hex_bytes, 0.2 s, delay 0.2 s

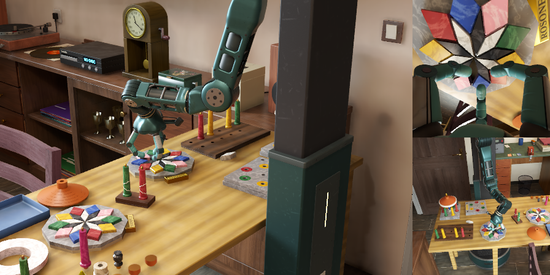R -174 738 1695, 0 100 0, -48 0 -88, 36, tips 0 -27 136, 23 13 136, -22 13 136. Base. Camera 1615, 0 37 93, 100 0 0

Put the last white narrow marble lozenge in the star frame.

98A6857E67FB8027A0BB9800800800800800800800800800800800800
